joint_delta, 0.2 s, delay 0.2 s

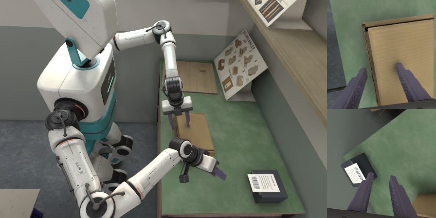R joints 88 58 -90 107 -127 61 1, 619 -273 125, 68 1 -73, -62 53 -57, 34. L joints 108 8 -106 94 -86 74 2, 469 -26 103, 23 -2 -97, 97 13 22, 63. Torso joints 307. Base. Camera 372 -629 897, 1 66 -75, 100 6 6

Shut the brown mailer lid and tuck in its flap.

R506458453404475408328506 L452498506434551507424499 B500500500
